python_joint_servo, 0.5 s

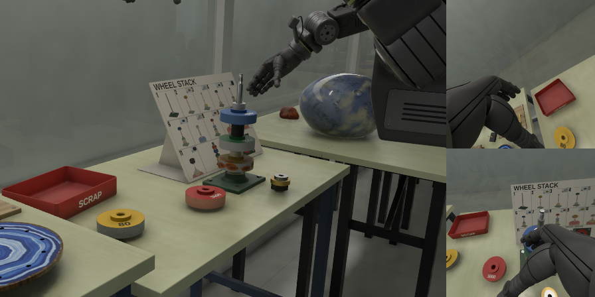R joints 42 112 -53 138 77 -32 95, 394 -319 1032, 19 64 -74, 81 -53 -25, 81, tips 13 -11 103, 18 88 105, 3 89 105, -10 90 102, -24 88 86. L joints 136 3 -117 73 -72 68 -115, 566 -52 1225, 0 0 -100, -100 0 0, 81, tips 13 10 103, 18 -89 104, 3 -90 105, -11 -90 102, -24 -88 86. Torso joints 726. Base. Camera 112 876 1207, 29 -92 -27, -95 -31 5
right.servo_j([0.732, 1.960, -0.925, 2.412, 1.339, -0.562, 1.651])
right.gripper.move(0.081)
right.move_thumb(0.013, -0.011, 0.103)
right.move_index(0.018, 0.088, 0.105)
right.move_middle(0.003, 0.089, 0.105)
right.move_ring(-0.010, 0.090, 0.102)
right.move_little(-0.024, 0.088, 0.086)
left.servo_j([2.375, 0.044, -2.041, 1.271, -1.262, 1.187, -2.013])
left.gripper.move(0.081)
left.move_thumb(0.013, 0.010, 0.103)
left.move_index(0.018, -0.089, 0.104)
left.move_middle(0.003, -0.090, 0.105)
left.move_ring(-0.011, -0.090, 0.102)
left.move_little(-0.024, -0.088, 0.086)
torso.move(0.726)
base.move(0.000, 0.000, 0.000)

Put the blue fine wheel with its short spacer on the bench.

right.servo_j([0.846, 1.923, -0.973, 2.008, 1.947, -0.666, 0.892])
right.move_thumb(0.013, -0.010, 0.104)
right.move_index(0.018, 0.088, 0.104)
right.move_little(-0.023, 0.088, 0.086)
left.servo_j([2.373, 0.042, -2.041, 1.265, -1.261, 1.188, -2.016])
